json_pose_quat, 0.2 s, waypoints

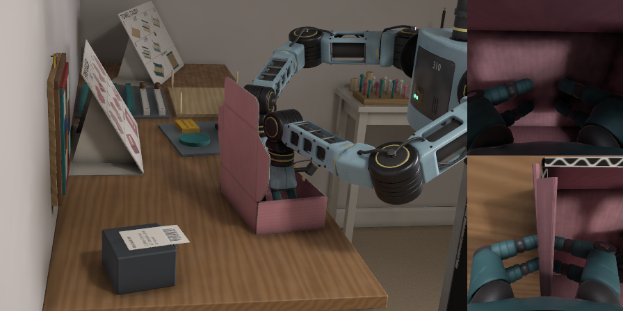R 490 -106 9, 0 4 -100, -18 98 4, 3, tips 19 -11 106, 19 8 105, -19 8 105, -19 -11 107. L 464 46 -4, 0 0 -100, -19 98 0, 30, tips 19 23 109, 19 -23 109, -19 -24 109, -19 22 109. Base. Camera 815 1454 661, -16 -93 -34, -99 15 6
{"right": {"position": [0.490, -0.106, 0.009], "rotation": [0.000, 0.090, -0.996, -0.018], "gripper": 0.003, "thumb": [0.019, -0.011, 0.106], "index": [0.019, 0.008, 0.105], "middle": [-0.019, 0.008, 0.105], "ring": [-0.019, -0.011, 0.107]}, "left": {"position": [0.464, 0.046, -0.004], "rotation": [0.001, -0.093, 0.996, -0.001], "gripper": 0.030, "thumb": [0.019, 0.023, 0.109], "index": [0.019, -0.023, 0.109], "middle": [-0.019, -0.024, 0.109], "ring": [-0.019, 0.022, 0.109]}, "base": [0.000, 0.000, 0.000]}

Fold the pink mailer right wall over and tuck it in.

{"right": {"position": [0.491, -0.109, 0.006], "rotation": [0.002, 0.091, -0.996, -0.017], "gripper": 0.000, "thumb": [0.019, -0.004, 0.101], "index": [0.019, -0.003, 0.097], "middle": [-0.019, -0.003, 0.097], "ring": [-0.019, 0.004, 0.094]}, "left": {"position": [0.463, 0.047, -0.012], "rotation": [-0.001, -0.093, 0.996, 0.001], "gripper": 0.036, "thumb": [0.019, 0.026, 0.111], "index": [0.019, -0.026, 0.111], "middle": [-0.019, -0.026, 0.111], "ring": [-0.019, 0.026, 0.111]}}
